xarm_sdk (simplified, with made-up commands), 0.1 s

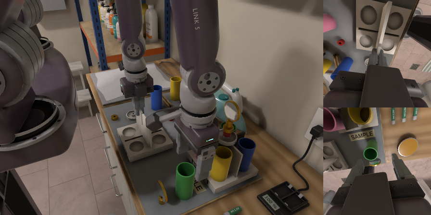R 355 -259 1048, 0 1 -100, 0 -100 -1, 75. L 331 40 1002, -1 0 -100, -100 0 1, 5. Base. Camera 152 -543 1439, 34 74 -58, 91 -42 -1
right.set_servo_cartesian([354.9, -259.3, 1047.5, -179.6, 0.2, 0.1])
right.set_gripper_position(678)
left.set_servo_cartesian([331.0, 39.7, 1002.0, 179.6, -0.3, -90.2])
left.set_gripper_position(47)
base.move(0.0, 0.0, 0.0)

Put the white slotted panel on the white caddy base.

right.set_servo_cartesian([354.7, -259.1, 1047.7, -179.7, 0.2, 0.1])
left.set_servo_cartesian([330.4, 39.2, 1000.7, 180.0, 0.1, -90.2])
left.set_gripper_position(0)
base.move(-0.1, 0.0, 0.0)
